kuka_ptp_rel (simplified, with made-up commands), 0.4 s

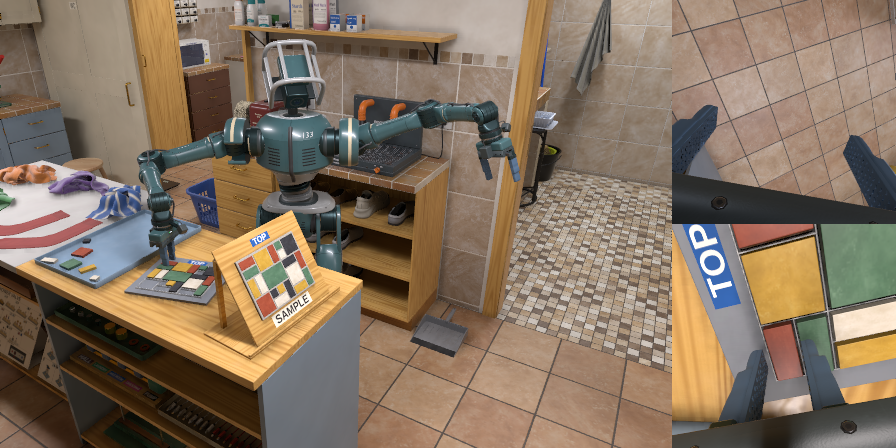R joints 70 66 -77 94 -98 85 -50, 461 -388 896, 0 0 -100, 98 -22 0, 31. L joints -23 116 25 57 94 -88 -82, 417 693 1183, 13 34 -93, 85 45 28, 110. Torso joints 405. Base. Camera 1945 214 1756, -90 -2 -44, -3 100 0

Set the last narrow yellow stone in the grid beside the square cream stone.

R: PTP_REL {A1 2.70, A2 0.62, A3 1.66, A4 1.08, A5 1.47, A6 4.10, A7 0.20}
